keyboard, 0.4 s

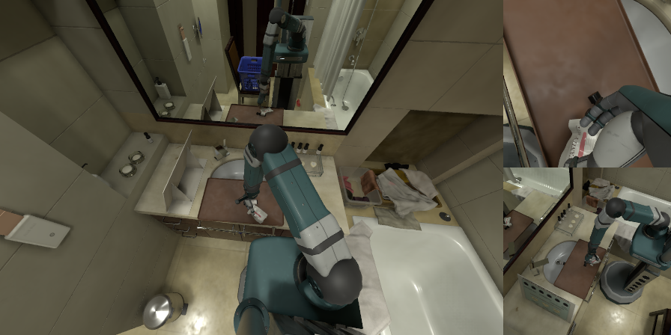R -3 896 342, 22 82 -53, -32 57 76, 44, tips 14 17 125, 22 77 125, 4 76 125. Base. Head 8 55. Camera 1754, 0 82 57, 100 0 0

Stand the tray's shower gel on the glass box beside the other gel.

> a6 w6 i14 q4 j7 x1 thumb 1 1 -1 index -1 -1 0
